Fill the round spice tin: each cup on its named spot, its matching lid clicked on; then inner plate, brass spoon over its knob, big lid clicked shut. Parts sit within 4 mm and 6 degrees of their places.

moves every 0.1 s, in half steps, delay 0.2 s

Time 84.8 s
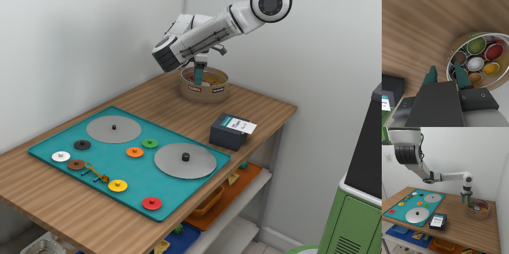C530 R523694681500600501491499600036e497636599

R421498415e484488408
R422498418e488486410
R422500418e492484414
R423500416e496482416
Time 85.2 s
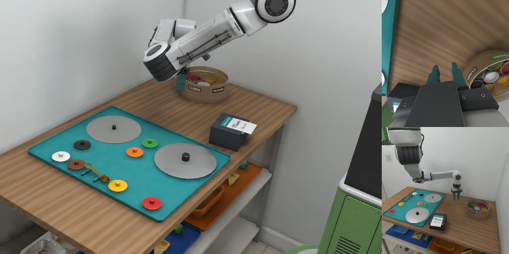C530 R506694663500600501491499600032e494634579

R423500416e499478420
R422500418
R420500417
R420500417
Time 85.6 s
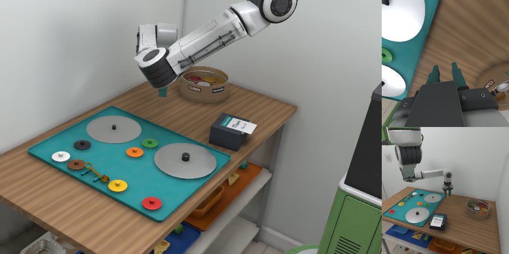C530 R490694646500600500491500600032e493630561

R422500418e507474439
R424498419
R423498416
R423500416
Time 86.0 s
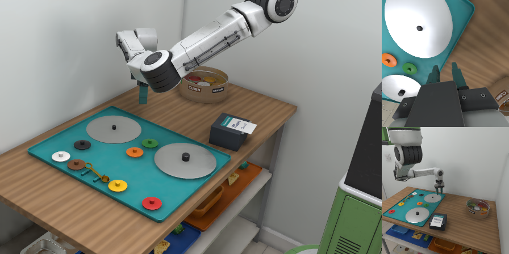C530 R473694629500600500491500600032e495626548

R420502417e507478463
R422504418e504478469
R422506418e502482477
R422510418e502486483
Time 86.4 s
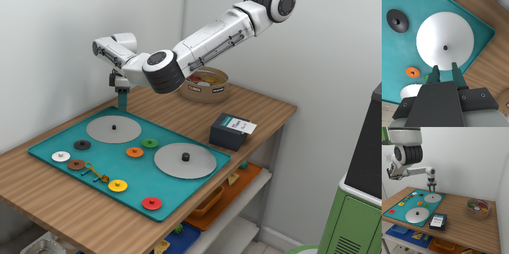C530 R457695611500600500491500600032e497622539

R424514419
R425524420
R431530427
R452536448
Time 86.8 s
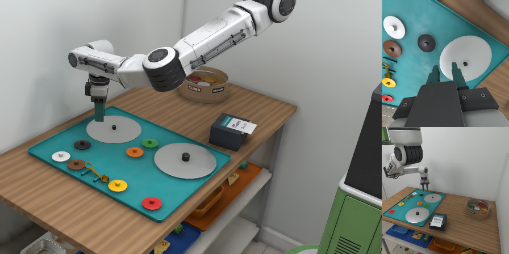C530 R440697594501600500491500600032e497620537

R475534474
R491524491
hold
hold
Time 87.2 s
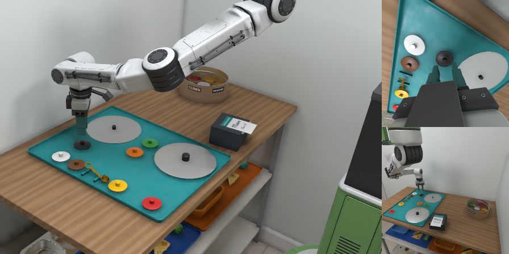C530 R432704584501600501491500600032e497622540

hold
hold
hold
hold
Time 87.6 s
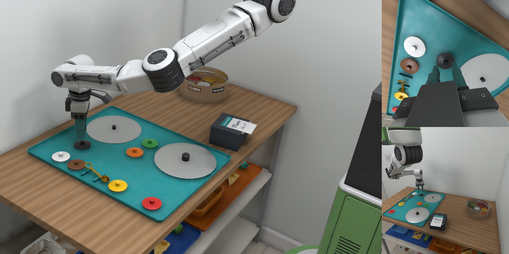C530 R431705584500600500491500600032e497622540

R501498503
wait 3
R501510498
R503524499
R504538500e498510513
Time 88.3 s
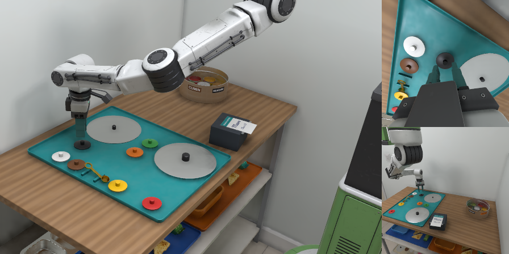C530 R431705584500600500491500600032e497622540

R502546501
R500538500
R500524500
hold
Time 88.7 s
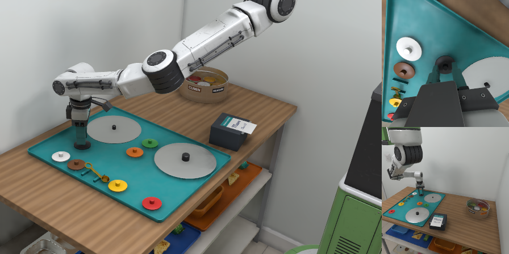C530 R432714585500600500491500600032e497625544

R502502501
hold
R500500500500500500475
hold
hold
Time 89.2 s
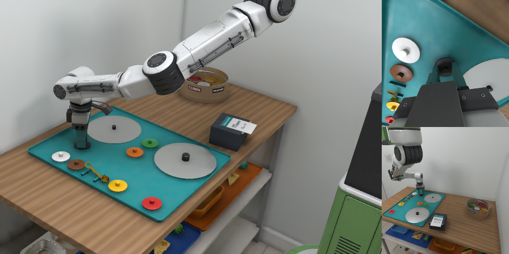C530 R432715584500600500491500600032e497626544

hold
hold
hold
hold
